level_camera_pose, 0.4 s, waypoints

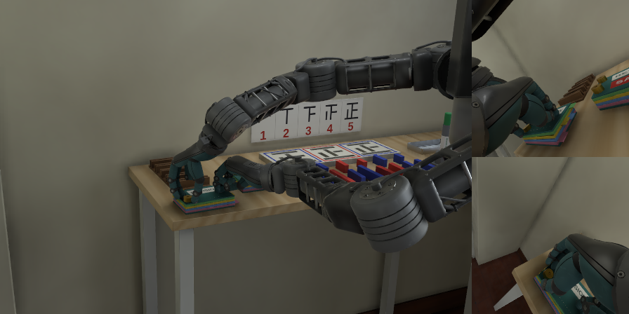R -103 500 1276, -1 100 -1, -79 0 62, 30, tips 16 26 124, 24 72 125, 7 69 125, -10 40 65. L -24 504 1332, -58 74 34, 63 67 -38, 0, tips 15 -49 122, 25 -50 126, 7 -51 126, -10 -41 62. Base. Camera 541, 0 30 95, 100 -2 0
R474625569499600499421500562030t500500500i500500500m500500500r500500500 L494626583442574534563567462000t500500500i500500500m500500500r500500500 B500500500

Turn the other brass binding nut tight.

R474625569500600499401500490029i500496500m500501501r500500501 L494628583443575534564567462000i497507498m500506497
